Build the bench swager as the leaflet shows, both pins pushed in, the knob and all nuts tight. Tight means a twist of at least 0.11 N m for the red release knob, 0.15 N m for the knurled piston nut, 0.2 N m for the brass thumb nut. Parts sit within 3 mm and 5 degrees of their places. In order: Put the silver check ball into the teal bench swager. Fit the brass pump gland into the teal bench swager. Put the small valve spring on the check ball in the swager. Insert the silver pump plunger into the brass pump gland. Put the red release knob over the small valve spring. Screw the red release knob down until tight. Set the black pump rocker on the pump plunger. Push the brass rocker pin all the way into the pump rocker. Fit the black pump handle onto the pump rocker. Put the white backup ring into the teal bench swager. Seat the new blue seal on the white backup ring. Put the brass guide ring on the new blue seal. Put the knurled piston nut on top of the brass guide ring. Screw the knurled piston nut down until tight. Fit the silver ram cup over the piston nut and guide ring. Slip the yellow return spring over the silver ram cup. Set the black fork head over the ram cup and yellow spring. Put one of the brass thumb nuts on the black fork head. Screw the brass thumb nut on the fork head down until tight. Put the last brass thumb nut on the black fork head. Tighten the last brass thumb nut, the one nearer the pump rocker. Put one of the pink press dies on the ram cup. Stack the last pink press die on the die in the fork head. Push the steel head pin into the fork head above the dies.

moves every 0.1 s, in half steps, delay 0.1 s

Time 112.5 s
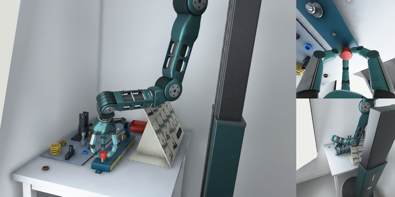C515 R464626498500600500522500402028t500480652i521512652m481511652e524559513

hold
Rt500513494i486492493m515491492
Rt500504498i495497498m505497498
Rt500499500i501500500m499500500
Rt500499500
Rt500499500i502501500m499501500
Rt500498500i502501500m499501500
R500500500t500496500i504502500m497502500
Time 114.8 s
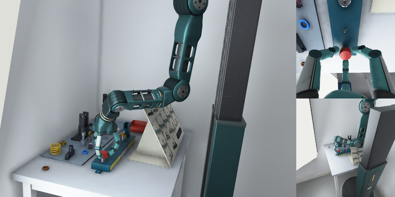C515 R464626498500600500570500429040t500472653i525514652m476514652e533560518

Rt500503500i498499501m502499501
Rt500506500i497498501m504498501
Ri496498500m504498500
Rt500506500i495497500m505497500
Rt500500499i495497500m505497500
Ri495497500m501499500
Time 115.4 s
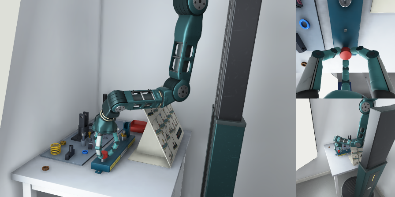C515 R464626498500600500570500429031t500477653i521512653m479512653e533560518

Rt500506498i495497498m506496497
Rt500514495i488493493m514492492
Rt500518493i483490489m519489489
Rt500514494i486492492m515491492
Rt500513495
hold
R502498500500502500500
R502500500500516500500
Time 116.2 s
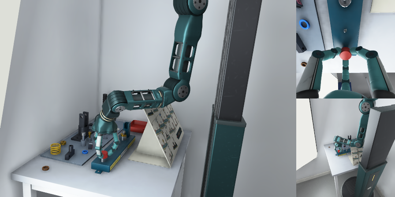C515 R464626498500600500570500429028t500478653i519511652m480512652e533560518

R500500500500530500500
R500498500500538500500t500514494i486491493m516490492
R500498500500540500500t500515493i484490491m518489490
R502500500500542500500t500517493i482489490m520487489
R501500498500544500500t500517492i480488489m521487488
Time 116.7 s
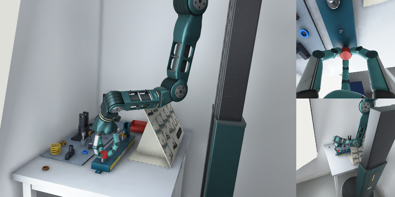C515 R464626498499600500552500414028t500478652i519511652m480512653e530560516

R501498498500544500500i480488489m521487488
R502498500500540498500t500517492
R498498500500526500500i482489490m521487488
R498500500500512500500
Ri483490490m521487488
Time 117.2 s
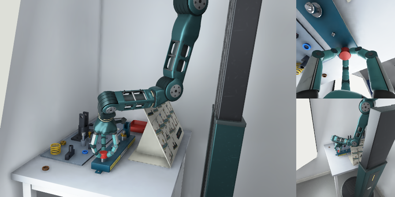C515 R464626497500600500523500403027t500477653i517510652m480512652e525559514

Rm521486488
Rm521486488
Rm520486488
Rt500509497i491495496m511493495
Rt500501500i499500500m500500501
Rt500499500i501500500m499500500
Rt500498500i501501500m499501500
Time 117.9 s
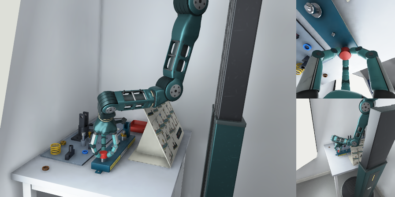C515 R464626497499600500522500402030t500477653i519511652m479512653e525559514

R500500500t500498499i501501499m499501499
Rt500497499i501501499m498501499
Rt500496500i505503500m496502500
Rm497502500
Rt500498500
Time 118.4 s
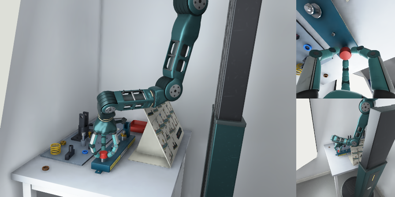C515 R464626497499600500521500402038t500472652i523513652m476514653e524559514

hold
R500494500
R500486500
R500476500
R500470500
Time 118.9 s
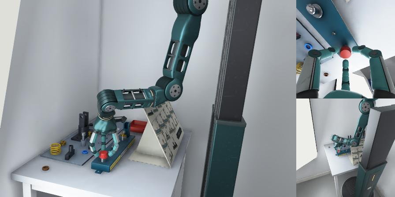C515 R464624497499600500521500402042t500471652i525515652m474515653e525559514

R500474500
hold
hold
R500500500
hold
R496498501498506500500t500505500i496498500m505497500
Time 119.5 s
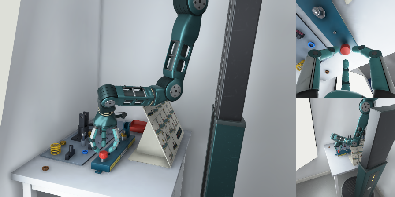C515 R464620497499600500521500402042t500471652i525515652m474515653e525559514

R491496504496516501500
R485494508493530504500i496498500
R479494509489540507500t500504499i494497498m506497498
R474498510487548507500t500501500i499499500m501500500
R470500513485556508500
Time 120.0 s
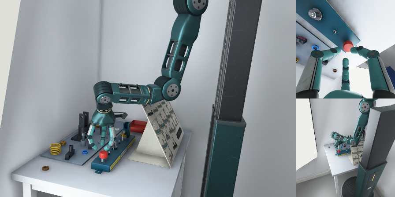C515 R461619499495600494498494400029t500477652i520511652m481511652e523558514

R466504514482562510500
R466508514482566510500
R466510514482568510500
R467512516482568510500
R469512516483568508500
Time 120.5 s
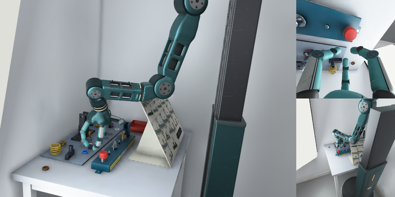C515 R451620502481597485446477419030t500477652i520512652m480512653e517557515

R468508514485568506500
R470506513484568504500
R472504513486568501500
R472502513487568497500
R472498513486568495500
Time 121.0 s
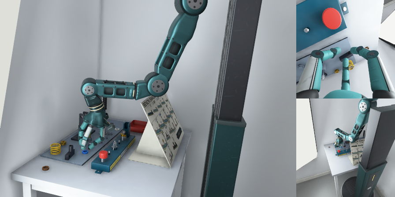C515 R443622506469594488411467468030t500477652i520512652m480512653e512556517

R474496512488570493500
R474492512488570491500
R474490512487568489500
R476490514487568487500
R476488514489568486500
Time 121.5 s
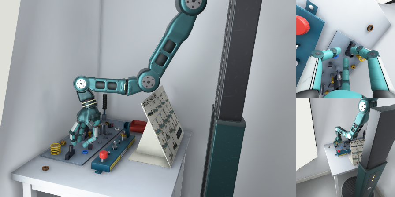C515 R437621509472596496408474530030t500477652i520512652m480512653e503553519

R476488514489568486500
R478488513489568486500
R478488513489568486500
R476488514489568488500
R478492513489566490500
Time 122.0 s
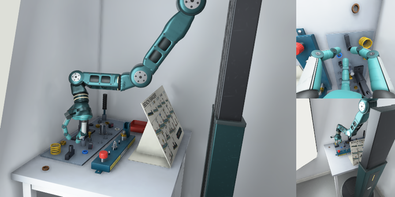C515 R431618512483599500440490580030t500477652i520512652m480512653e496549523

R480496513491560490500
R484500510492552492500
R487508507494540493500
R493522506497526497500
R497524503500512498500
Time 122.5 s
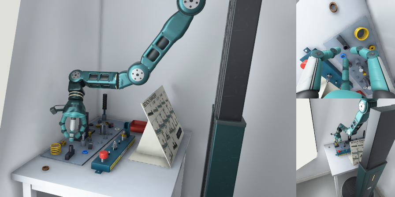C515 R427618515492600499482499598030t500477652i520512652m480512653e493547526

R498514500500504500500
hold
hold
hold
R498512500498504500500
R496524499498508500500
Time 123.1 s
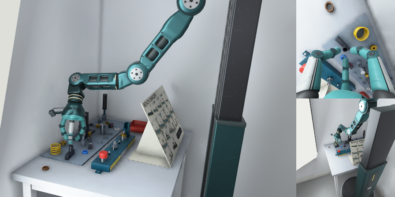C515 R427621515492600499485499599030t500477652i520512652m480512653e492547526

R496530499
R498530499
R500526500
R500520500
hold
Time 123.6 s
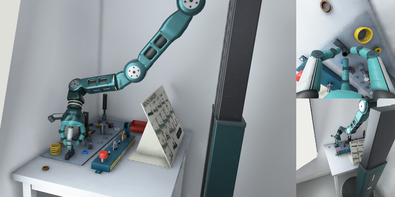C515 R426628515492600499489500599030t500477652i520512652m480512653e490545527

hold
R500500500
hold
Rt500502500i498499500m503499500
Rt500505500i496498500m504497500
hold
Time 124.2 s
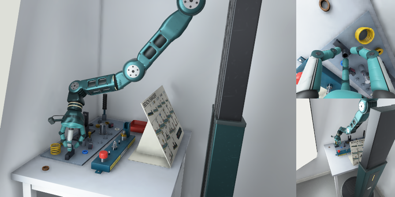C515 R426629515492600499489500599029t500478652i520511652m481511653e489544527

Rt500505500i496498500m505497500
Rt500505500i496498500m505497500
Rt500505500i496498500m505497500
Rt500499500i496498500m500500499
Rt500499500i496498500
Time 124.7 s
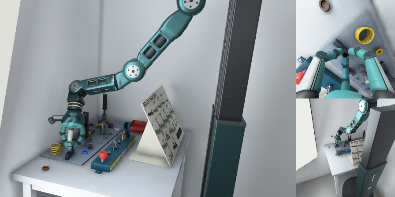C515 R426629515492600499489500599016t500484653i514508652m486508653e489544527

Rt500505498i496497498m507496497
Rt500514494i487492492m517490492
R500498500t500518492i482490488m522487488
R500490500
R498478500t500516492
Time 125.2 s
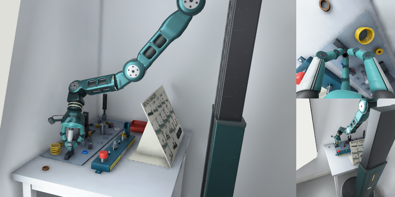C515 R426629515492600499489500599013t500485652i512507652m487507653e489544527

R500470500
R500466500
R500476500t500518490i481489487m523487485
R500490500t500520489i478487485m525486483
Rt500522488i476486483m527485481
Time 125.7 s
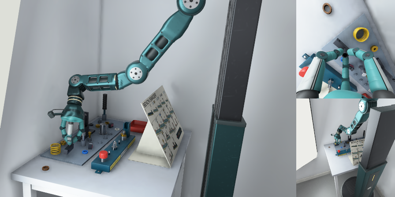C515 R426622515491600499489500599013t500485652i512507652m487507653e492546526

Rm527485480
R500498500m527485480
R503488503500492502500m527485480
R508478508503482505500
R515480513506468509500
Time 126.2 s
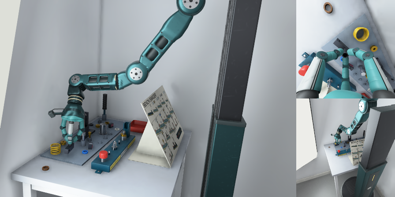C515 R426621515491600499485500599012t500485652i512507652m487507652e492547526

R521488518507454511500
R526496523509442512500
R529498528512436516500
R533500529514432517500
R534502531515430519500
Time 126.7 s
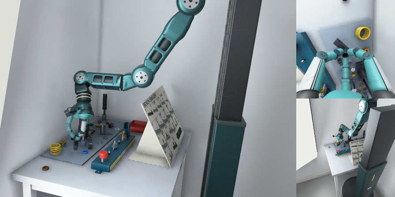C515 R432619521479598500443488581012t500485652i512507652m487507652e498550527

R536502531517430521500
R536502531517430521500
R536500531517430521500m528485480
R536498531517430519500m528485480
R538496532518430516500t500522487i477487484m528485480
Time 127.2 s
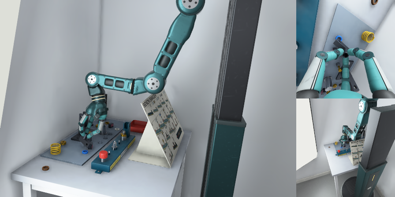C515 R441620529462592495411465530012t500485652i512507652m487507652e510555526

R541492534519428512500m528486480
R541486536520428506500m528486480
R542482538518428500500m528486480
R544478537519428494500m528486480
R545474537520428489500m528486480
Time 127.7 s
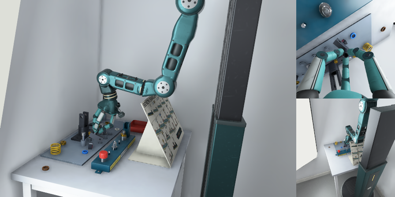C515 R451617538463592485415460467012t500485652i512507652m487507652e521558525

R547470536521430485500m528486480
R547466536520432481500m528486480
R551462535521432475500m528486480
R553458533520434471500m528486480
R553456533519434469500m528486480
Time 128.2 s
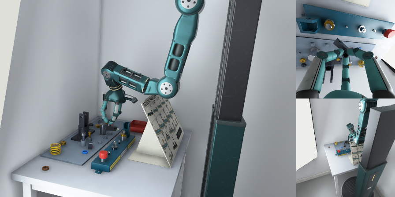C515 R465608548488598486447482417012t500485652i512507652m487507652e525559525

R550456531517438469500m529486480
R545464526516444472500m529486480
R540476522513452476500m529486480
R530496516509466484500m529486480
R519510510504478489500m529486480
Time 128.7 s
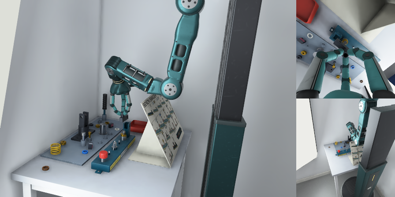C515 R477600555516599501492502400012t500485652i512507652m487507652e528560524

R509512502i478487485m529486480
Rm529486480
Rt501522487m529486479
R498500500t501522487m529486479
Rt501522487m529486479
R500500500t501522487m529486479
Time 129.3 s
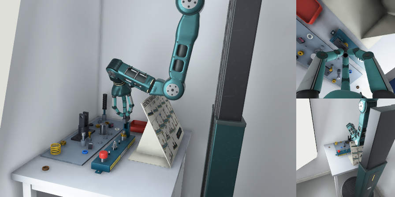C515 R479602556519598503498503400012t500485652i512507652m487507652e531560523

R498508500497500503500t501522487m529487479
R498518500495500503500t501522487m529487479
R499518502495500503500t501522487m529487479
R500512500t501522487m529487479
R498506500t501522487m529487479
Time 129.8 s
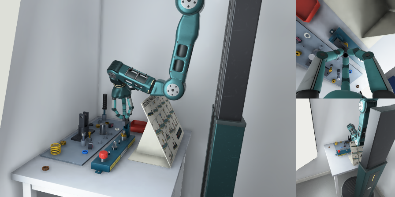C515 R478605556517599500498500400012t500485652i512507652m488507652e531560523

R496504501t501522487m529487479
R494502501t501522487m529487479
R494500501t501522487m529487479
Rt501522487m529487479
R496500501t501522487m530487479
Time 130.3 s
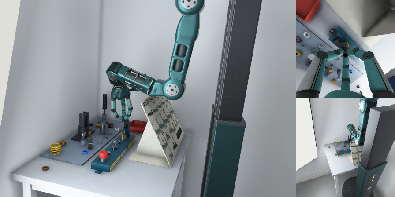C515 R477606557517599500498500400012t500485652i512507652m488507652e531560523

R502502500501500506500t501522487m530487479
R506502499505500511500t501522487m530487479
R510502498505500513500t501522487m530487479
R510502498503500514500t501522487m530487479
R508500498502500510500t501522487m530487479
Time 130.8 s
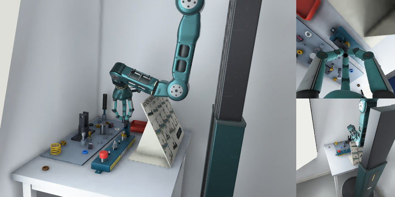C515 R478607556510600502498502400012t500485652i512507652m488507652e535560522

Rt501522487m530487479
Rt501522487m530487479
Rt501522487m530487479
R500502500t501522487m530487479
R502510500500500502500t501522487m530487479
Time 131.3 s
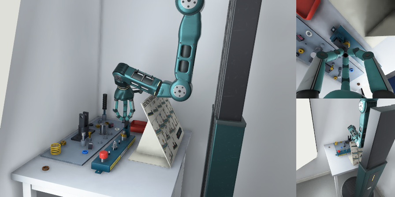C515 R479607556507600503498503400012t500485652i512507652m488507652e538560521

R502518501501500504500t501522487m530488479
R505522503501500504500t501522487m530488479
R503520503501500504500t501522487m530488479
R502512501t501522487m530488479
Rt501522487m530488479
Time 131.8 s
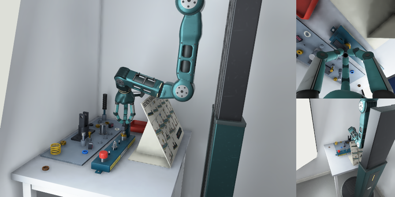C515 R479612557504600503498503400012t500485652i512507652m488507652e540560521

Rt501522487m530488479
Rt501522487m530488479
R500500500t501517491i483490490m523490485
Rt500506497i494496497m509497496
Rt500499500i501500500m499500500
Rt500499500
Rt500499500i501501500m499501500
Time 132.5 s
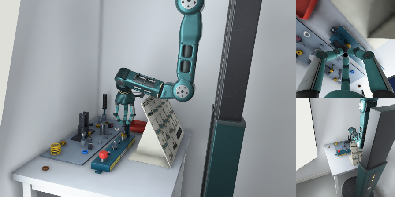C515 R479612557504600503498503400016t500483653i513508652m486508653e541560521

Rt500498499i502501499m499501499
Rt500495499i505503499m495503499
Rt500495500i505503500
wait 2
R500498500
R500488500
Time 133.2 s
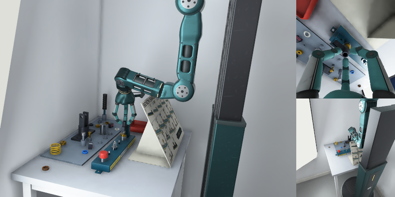C515 R479612557504600503498504400028t500478653i519511652m481511652e541560521

R500476500
R500466500
R500464500
R500474500
hold
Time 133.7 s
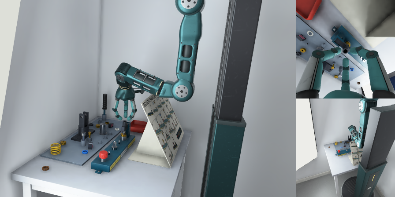C515 R479605557504600503498504400028t500478653i519511652m480511652e540560521

hold
hold
R507504484505492497500t500506500i497498501m503498501
R511510467513482493500
R517516449518470488500t500506500i496498500m504498500
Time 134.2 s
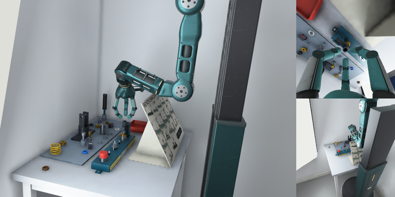C515 R480604556504600505499505400027t500479653i519511652m481511652e540560521

R522520437521462485500t500506500i495497500m505497500
R527528424522452480500t500506500i495497500m505497500
R530538417524446478500t500506500i495497500m505497500
R530552419526444478500t500506500i495497500m505497500
R532564427525446476500t500506500i495497500m505497500
